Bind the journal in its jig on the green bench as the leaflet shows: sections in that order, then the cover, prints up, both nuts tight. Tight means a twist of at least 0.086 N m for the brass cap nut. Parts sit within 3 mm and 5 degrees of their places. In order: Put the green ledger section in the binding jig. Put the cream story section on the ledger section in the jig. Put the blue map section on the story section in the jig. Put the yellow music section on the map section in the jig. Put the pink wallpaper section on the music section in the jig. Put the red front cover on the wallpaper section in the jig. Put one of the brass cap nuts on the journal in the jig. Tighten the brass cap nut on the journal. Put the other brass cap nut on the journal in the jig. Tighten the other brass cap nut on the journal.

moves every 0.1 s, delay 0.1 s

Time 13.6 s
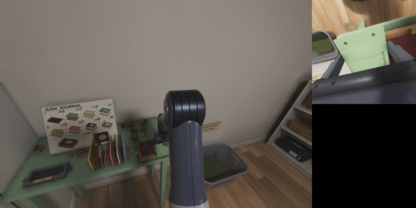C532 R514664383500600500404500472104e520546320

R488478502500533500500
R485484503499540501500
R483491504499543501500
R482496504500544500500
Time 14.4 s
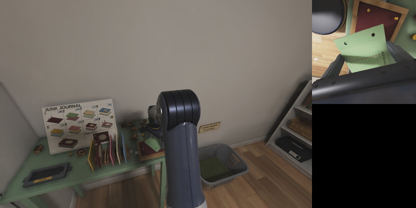C532 R501655386500600499433501574104e515546319

R488500502500528501500
R493500501500518501500
R497499500500508500500
hold
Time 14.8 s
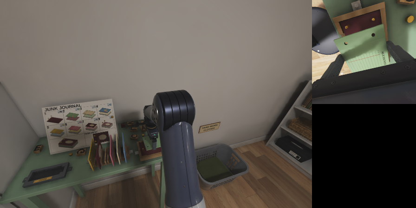C532 R495656387500600500471500596104e513547321

R501499500500500500500
R501499500
hold
hold
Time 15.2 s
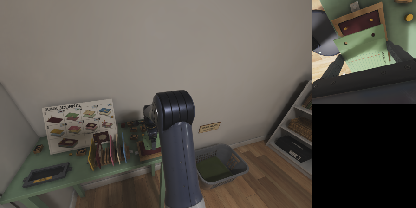C532 R495655387500600500473500596104e513548321

R499500499
R497500499
R496500499501501499500
R495500499
R495501499
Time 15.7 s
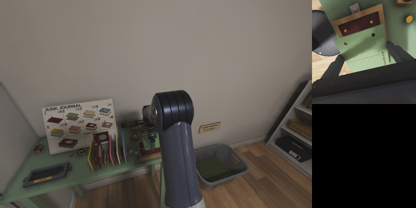C532 R494656387500600500474500596104e512548321

R495501499
R495500499501499499500
R495500499
R495501499
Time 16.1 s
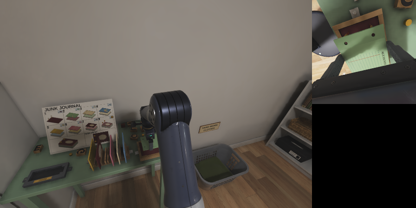C532 R491656387501600501473499596104e511548321

R496501499
R497501499
R498502499
R499503499
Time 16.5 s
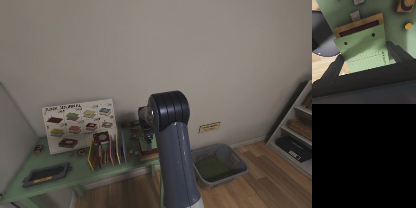C532 R489657387502600502473499596104e510548321

R500504499
R500505499
R500505499
R501504499
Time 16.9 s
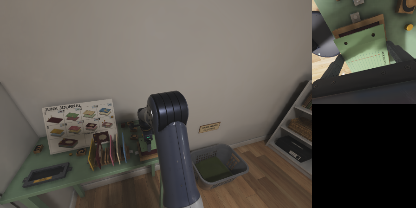C532 R489659387502600502473499596104e509549322

hold
hold
R501507500502501499500
R501514500504501498500
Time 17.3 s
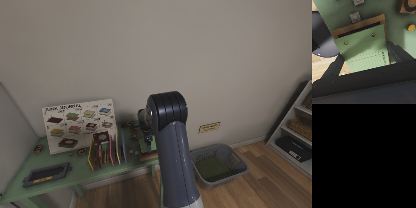C532 R489660387502600501473499596104e509549322

R500514499504500499500
R500511500
R501507499501500500500
R501503499
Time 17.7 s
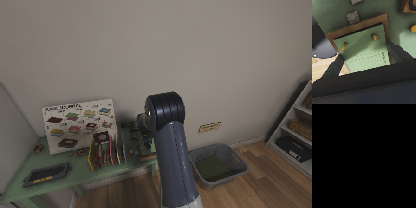C532 R489666387503600506473495596104e508551324

R500500498
hold
R500500498499500500500
R500501499497500501510
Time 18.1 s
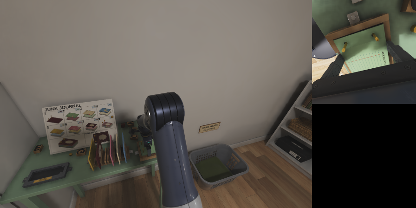C532 R489667387503600506474495596104e507551324

hold
hold
hold
R501498499
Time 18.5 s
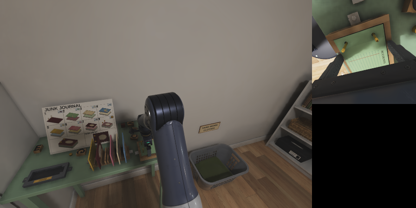C532 R489668387502600504474497596110e508552325

R501491499
R500481499500500500460
R498469497501497499460
R494462494503492498460
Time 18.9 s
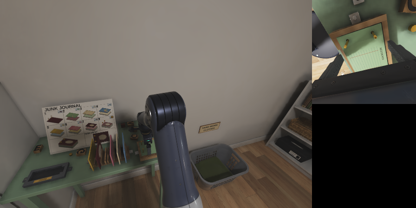C532 R488662386503600504473497596106e508550323

R486462488507482496460
R479469482510473493460
R473474478513466491460
R470479476514463491460
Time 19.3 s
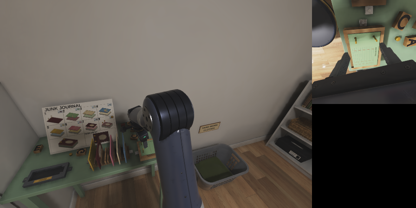C532 R481647381507598518444489582070e508543310

R468485475514462491461
R467492475514462491500
R466498475514462491500
R466502475514461491500
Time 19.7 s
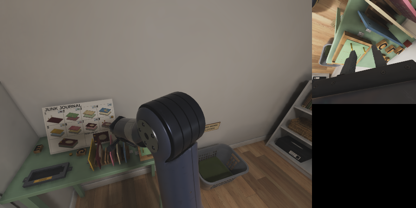C532 R467642370503591542407487534034e508537295

R468503476513464492500
R472503478511468493500
R479502484508477495500
R487501490505486497500
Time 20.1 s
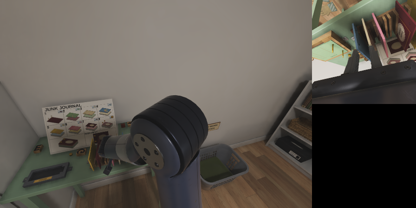C532 R453643360488582556402498482026e507536289

R494501495502493499500
hold
hold
hold
hold
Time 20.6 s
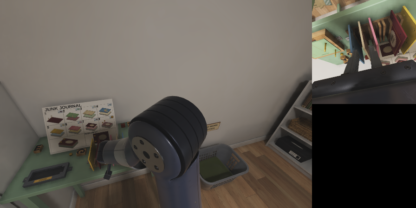C532 R451644358484581557404500473026e507536288

hold
R502499501
hold
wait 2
R499509507
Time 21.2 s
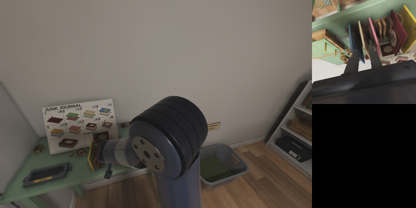C532 R451644359484581557404500473026e507536288

R497518513
R497520515
R498515512501500500474
R499508506
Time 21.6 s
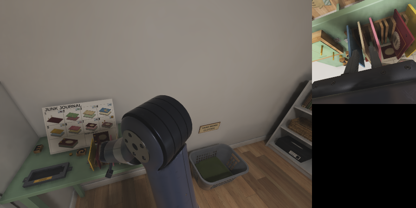C532 R450650363484581557404500473026e502538293

hold
hold
hold
hold
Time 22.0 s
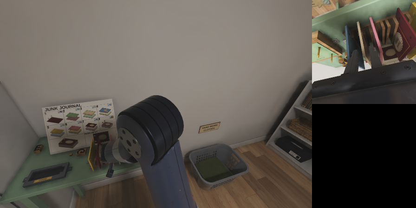C532 R449652365484580558404501473026e500540295

hold
hold
hold
hold
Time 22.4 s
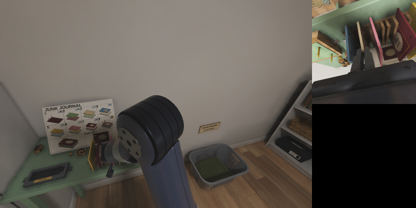C532 R449652365484580557404500473005e500540295

R501498500
R501489500
R501477500
R501462500
R502452500
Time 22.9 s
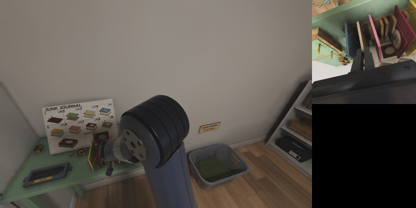C532 R449647365484580557404500473005e503538293

R504449500501500499500
R506453500502500496500
R516467502504500487500
R528483503507500477500
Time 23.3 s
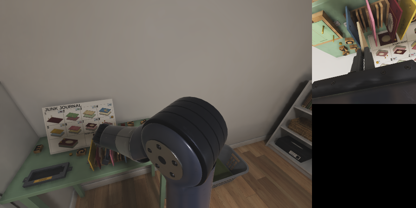C532 R450627365486580558404503473005e513534284

R537498505510499469500
R543505506512499464500
R546511506513499462500
R546515505513499462500
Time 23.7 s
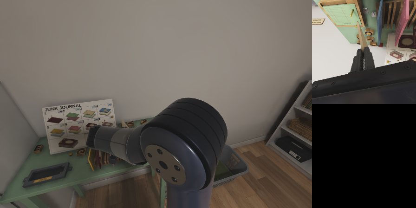C532 R465624366518571568415546475005e511535284

R546520505512499463500
R546525505512500463500
R545530505512500464500
R542534504511499466500
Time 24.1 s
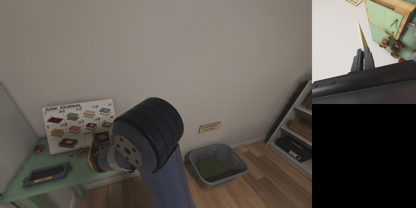C532 R485631369549538579454588486005e496540294

R534536503508499473500
R526538502506499480500
R517537500504499487500
R509535500502500494500
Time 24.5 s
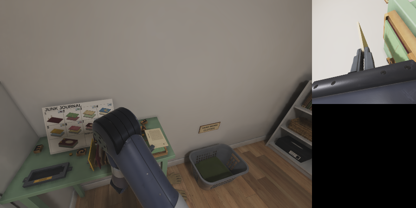C532 R500647370557504582494600499005e475560314

R504528500501500498500
R502518499
R501508499
hold
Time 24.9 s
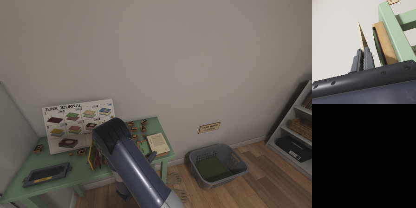C532 R502659370556499583500600501005e468575322

hold
hold
R501507500
R501515500
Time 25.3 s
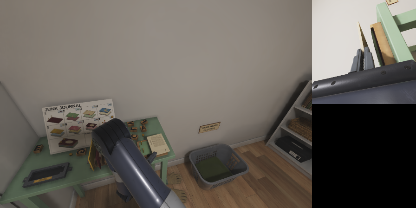C532 R502660370556500583500600501005e467575323

R501515500
R501511500499500500517
R501506499
R501502499500500500500
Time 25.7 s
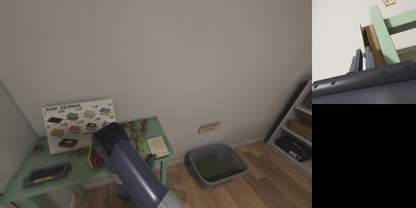C532 R502666370556500583500600500014e465581325

hold
R500499498
R495499491
R489498483499500501540
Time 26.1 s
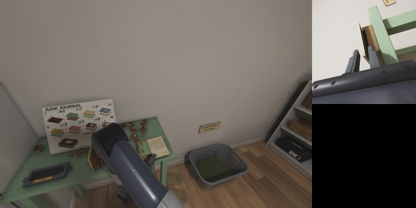C532 R502666369556500583500600500022e464581325

R489489481495503507540
R492479485490506514540
R499475493484508521540
R505477501480510526540
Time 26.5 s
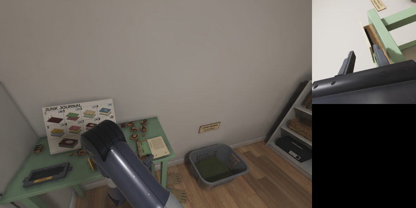C532 R497660363560517578486599490050e466570314

R510482509478512530540
R511487515477513531540
R513493520477512530537
R514499524477511530500
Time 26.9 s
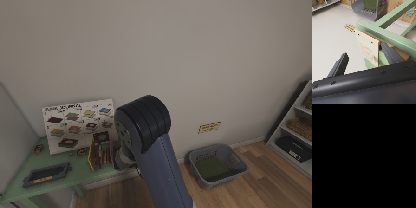C532 R501653367554565553442574467086e495544304

R513505523478511529500
R511508522479511529500
R509512519480510527500
R506513515482509524500
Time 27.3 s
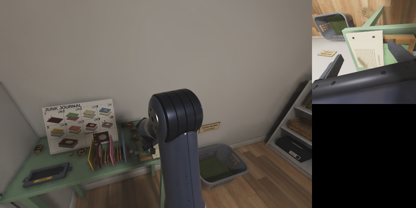C532 R506656377524595519412529463109e512541307

R503511510487507518500
R502508506492504513500
R501504501496502506500
R500501499
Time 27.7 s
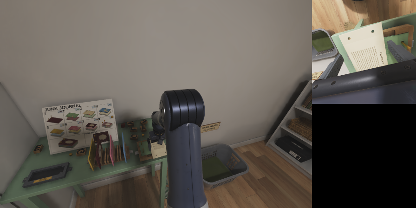C532 R508660381500600501405501468109e518545317

R499500499500500500500
hold
hold
R501506500499500500500
R500513500
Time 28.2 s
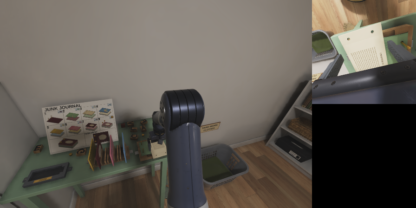C532 R507661381500600500405500469109e518545318

R500515500
R500512500
R501507500
R500503499500500500482
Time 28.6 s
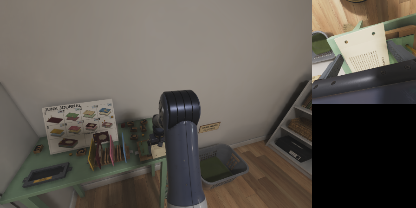C532 R507667381500600500405500469109e517548322

hold
R501500499
hold
R501499500
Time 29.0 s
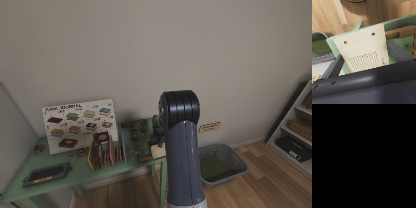C532 R507667381500600499405500469104e517548323

R500495500
R500488500500502500500
R498481500500511500500
R495477502500523500500
R491479504500533500500
